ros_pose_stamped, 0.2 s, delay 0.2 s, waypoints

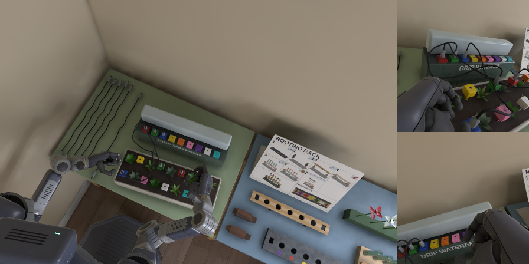R 477 -221 302, 27 73 -63, 94 -35 0, 12, tips 17 28 106, 17 66 108, 7 44 74, -10 41 66, -22 39 60. L 394 85 154, -7 -79 -61, -100 6 3, 10, tips 17 -29 106, 17 -65 108, 7 -43 74, -10 -40 66, -21 -39 59. Base. Camera 200 -272 1477, 36 7 -93, 40 -91 8
right_pose: {position: {x: 0.4772, y: -0.2213, z: 0.3016}, orientation: {x: -0.741, y: -0.517, z: -0.351, w: 0.245}}
right_gripper: {position: 0.0117}
right_thumb: {thumb_x: 0.0173, thumb_y: 0.0281, thumb_z: 0.1064}
right_index: {index_x: 0.0174, index_y: 0.0659, index_z: 0.1077}
right_middle: {middle_x: 0.0066, middle_y: 0.0438, middle_z: 0.0738}
right_ring: {ring_x: -0.0102, ring_y: 0.0405, ring_z: 0.0659}
right_little: {little_x: -0.0217, little_y: 0.0392, little_z: 0.0598}
left_pose: {position: {x: 0.3942, y: 0.0848, z: 0.1535}, orientation: {x: 0.618, y: -0.651, z: 0.293, w: 0.330}}
left_gripper: {position: 0.0100}
left_thumb: {thumb_x: 0.0174, thumb_y: -0.0292, thumb_z: 0.1064}
left_index: {index_x: 0.0175, index_y: -0.0651, index_z: 0.1077}
left_middle: {middle_x: 0.0067, middle_y: -0.0434, middle_z: 0.0737}
left_ring: {ring_x: -0.0097, ring_y: -0.0404, ring_z: 0.0657}
left_little: {little_x: -0.0212, little_y: -0.0394, little_z: 0.0593}
base: {forward: 0.0000, left: 0.0000, turn_left: 0.000}

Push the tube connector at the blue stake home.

right_pose: {position: {x: 0.4765, y: -0.2215, z: 0.3016}, orientation: {x: -0.745, y: -0.511, z: -0.353, w: 0.243}}
right_thumb: {thumb_x: 0.0171, thumb_y: 0.0269, thumb_z: 0.1064}
right_index: {index_x: 0.0172, index_y: 0.0657, index_z: 0.1076}
right_middle: {middle_x: 0.0064, middle_y: 0.0433, middle_z: 0.0733}
right_ring: {ring_x: -0.0102, ring_y: 0.0406, ring_z: 0.0656}
right_little: {little_x: -0.0215, little_y: 0.0393, little_z: 0.0594}
left_pose: {position: {x: 0.3922, y: 0.0731, z: 0.1547}, orientation: {x: 0.618, y: -0.651, z: 0.293, w: 0.330}}
left_gripper: {position: 0.0016}
left_thumb: {thumb_x: 0.0179, thumb_y: -0.0337, thumb_z: 0.1049}
left_index: {index_x: 0.0180, index_y: -0.0611, index_z: 0.1062}
left_middle: {middle_x: 0.0066, middle_y: -0.0431, middle_z: 0.0725}
left_ring: {ring_x: -0.0105, ring_y: -0.0407, ring_z: 0.0654}
left_little: {little_x: -0.0210, little_y: -0.0394, little_z: 0.0593}
base: {forward: 0.0006, left: 0.0000, turn_left: 0.000}
